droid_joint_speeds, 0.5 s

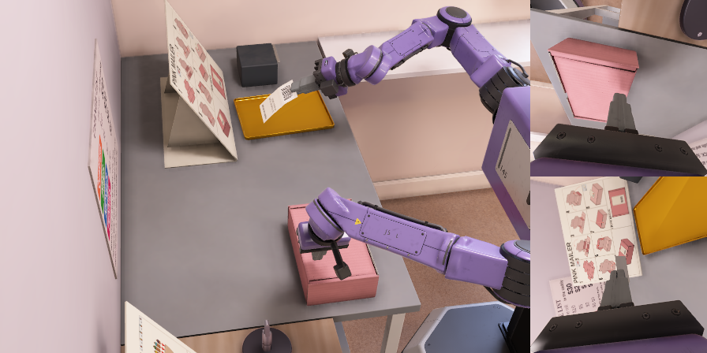R joints 127 87 61 129 -117 -83 -5, 549 -401 188, 82 -33 -47, -50 -1 -86, 0. L joints 117 30 63 78 -24 -81 -29, 585 92 126, 1 -37 -93, 100 3 0, 0. Torso joints 624. Camera 805 991 1186, -9 -73 -68, -99 13 0

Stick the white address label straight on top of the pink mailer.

[-0.04, -0.83, 0.09, -0.08, 0.45, -0.48, 0.77, 1.00, 0.00, 0.00, 0.00, 0.00, 0.00, 0.00, 0.00, 1.00, 0.002]
